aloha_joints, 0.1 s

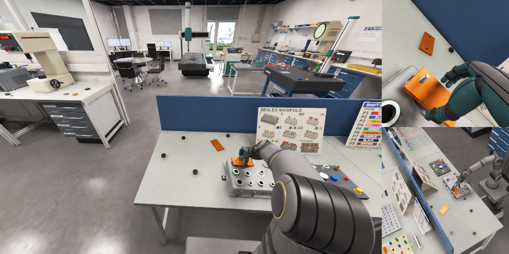R joints 0 5 -18 119 33 23 -44, 487 -92 99, 2 0 -100, 100 -1 2, 53, tips 13 4 105, 20 70 105, 5 70 105. Torso joints 510. Base. Camera 27 163 638, 81 4 -59, 5 -100 0
[0.005, 0.092, -0.321, 2.071, 0.575, 0.401, -0.770, 0.66, 0.013, 0.004, 0.105, 0.020, 0.070, 0.105, 0.005, 0.070, 0.105, 0.510, 0.000, 0.000, 0.000]

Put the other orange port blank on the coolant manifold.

[-0.098, -0.034, -0.299, 2.156, -0.028, 0.366, 0.027, 0.91, 0.013, -0.005, 0.105, 0.020, 0.082, 0.106, 0.005, 0.082, 0.105, 0.510, 0.000, 0.000, 0.000]
